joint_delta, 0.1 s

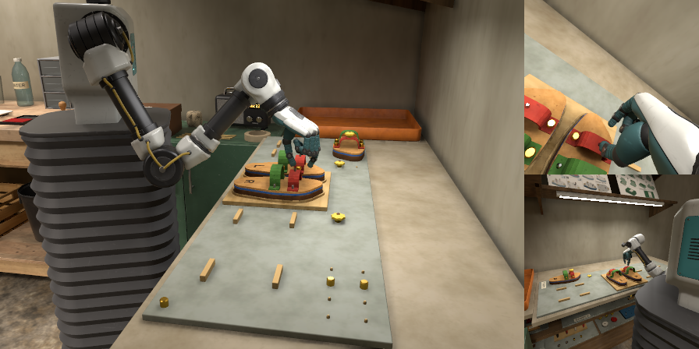R joints 21 9 117 -5 -101 20, 483 -305 112, 0 0 -100, 92 -39 0, 15, tips 15 26 124, 15 68 125, 7 43 74, -10 40 66, -22 39 59. Torso joints 349. Base. Camera 227 -1283 429, 15 93 -33, 99 -16 -1

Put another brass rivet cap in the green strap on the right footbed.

R479637480615533586499t500500500i500499500m500500500r500500500l500500500 B500500500
